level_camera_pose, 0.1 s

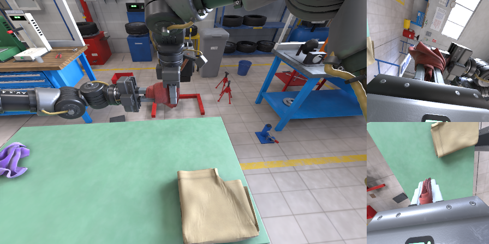R -33 282 399, 0 100 0, 0 0 -100, 18. L -82 266 395, 100 0 0, 0 -99 11, 14. Base. Head 0 45. Camera 1507, 0 71 71, 100 0 0
R492571350500600500500500400018 L480567349600500500500401511014 B500500500 E500500

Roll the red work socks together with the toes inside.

R492571350500600500500500400016 L481566349600500500500401511019
